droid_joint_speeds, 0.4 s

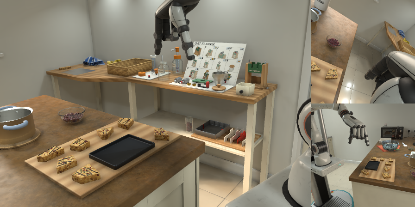R joints 0 -17 113 -15 55 -14, 539 24 294, 0 0 -100, 100 0 0, 97, tips 21 -16 175, 22 143 178, 9 62 106, -14 57 94, -30 55 85. Torso joints 530. Base. Camera -152 576 430, 78 -54 -32, -58 -81 -5

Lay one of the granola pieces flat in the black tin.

[0.01, 0.00, 0.00, 0.01, 0.00, -0.01, 0.29, 0.000, 0.000, 0.000, 0.000, 0.000, 0.000, 0.000, 0.000, 0.000, 0.000, 0.000, 0.000, 0.000, 0.000, 0.000, 0.000, 0.043, 0.127, 0.001]
